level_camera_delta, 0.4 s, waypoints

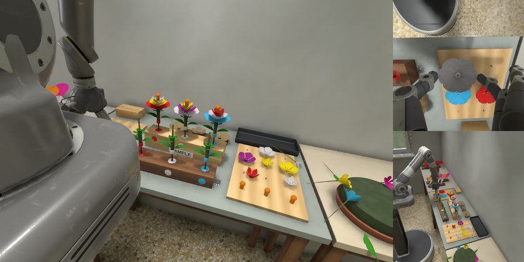R -333 364 576, -2 100 1, -94 -3 33, 90, tips 0 -59 176, 30 115 165, 0 54 178, -30 114 165. Base. Camera 451, 4 49 87, 100 -8 0

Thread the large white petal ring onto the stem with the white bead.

R503447499500500500485t500503500i500503497m500497500r500499500 B500500500
